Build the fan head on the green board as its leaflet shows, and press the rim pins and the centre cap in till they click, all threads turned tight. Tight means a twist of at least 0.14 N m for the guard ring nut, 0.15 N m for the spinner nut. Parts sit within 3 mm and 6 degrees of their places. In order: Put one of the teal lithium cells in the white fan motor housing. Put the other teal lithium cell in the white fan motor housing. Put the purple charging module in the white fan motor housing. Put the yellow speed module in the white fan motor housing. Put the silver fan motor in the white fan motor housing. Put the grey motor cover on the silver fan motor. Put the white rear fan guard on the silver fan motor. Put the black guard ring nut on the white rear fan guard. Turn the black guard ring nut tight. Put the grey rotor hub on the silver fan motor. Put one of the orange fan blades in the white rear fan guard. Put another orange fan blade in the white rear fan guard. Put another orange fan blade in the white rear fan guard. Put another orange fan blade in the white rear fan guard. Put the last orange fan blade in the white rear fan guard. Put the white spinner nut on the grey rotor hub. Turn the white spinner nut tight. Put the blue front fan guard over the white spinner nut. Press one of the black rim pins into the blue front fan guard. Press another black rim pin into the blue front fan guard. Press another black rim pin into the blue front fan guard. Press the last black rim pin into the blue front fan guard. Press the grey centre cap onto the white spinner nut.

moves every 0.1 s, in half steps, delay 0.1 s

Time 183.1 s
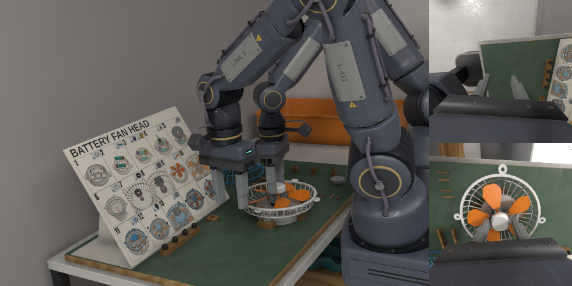C516 R525628568500600499480499402050e578512579 L498607500500600500425500566047e542505452

R503498501500382500500
R502498499500380500500
R502500499500380500500
R502500499500380500500
R503500501500382500500
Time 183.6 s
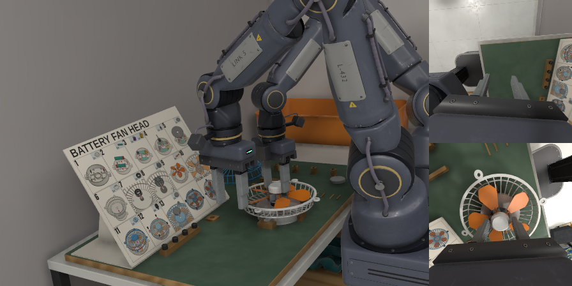C516 R526628568501600500578499437050e579516589 L498607500500600500425500566047e542505452

R503500501500380500500
R504500498500380500500
R502498499498382501500
R503498501500382500500
R503500501500382500500
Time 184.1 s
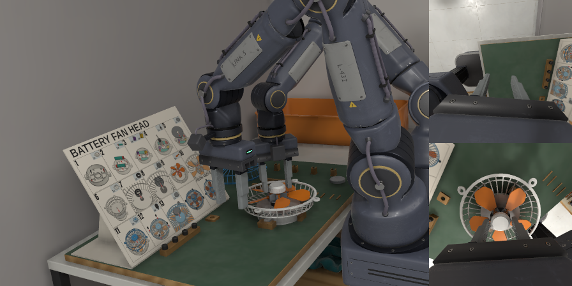C516 R526628568500600500592500540050e579521599 L498607500500600500425500566047e542505452

R502500499500378500500
R502498499500380500500
R502498499500380500500
R503500501500380500500
R503500501498406501497
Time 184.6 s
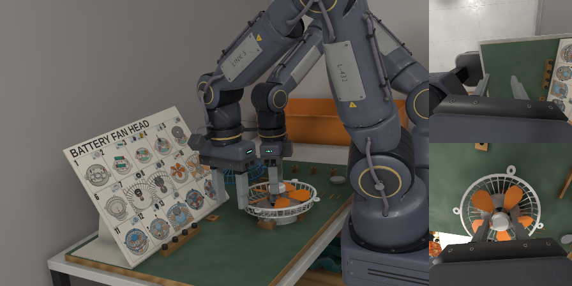C516 R526628568500600501505499600050e579527607 L498607500500600500425500566047e542505452

R502500499498454501500
R502498499500488500497
R502498499500500500497
hold
R502500499500500500497
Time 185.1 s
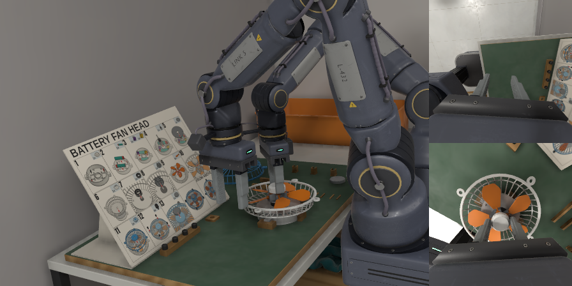C516 R526628568500600500485500599044e579528609 L498607500500600500425500566047e542505452

hold
R502498499500500500497
hold
R502498499500500500497
R502498499500526500497
R502500499500574500497
R502500499500608500497
